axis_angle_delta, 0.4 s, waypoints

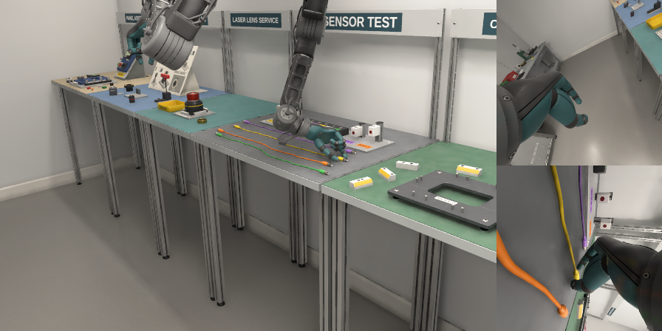R -37 -161 12, -75 31 -59, -38 -93 0, 14, tips 15 26 125, 15 67 126, 6 44 75, -10 40 66. L 516 100 352, 0 0 -100, -100 0 0, 15, tips 15 -26 124, 15 -68 126, 6 -44 75, -10 -40 66. Base. Camera -573 1277 539, 50 -80 -34, -86 -51 -6

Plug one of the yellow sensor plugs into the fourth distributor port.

right position: 0.0 -0.1 -0.2; gripper: 0.3; thumb: 0.0 0.8 0.0; index: 0.0 -0.8 0.0; middle: 0.0 0.0 0.0; ring: 0.0 0.0 -0.1
left gripper: 1.5; thumb: 0.0 0.0 0.0; index: 0.0 0.0 0.0; middle: 0.0 0.0 0.0; ring: 0.0 0.0 -0.1
base: 0.0 0.0 0.0
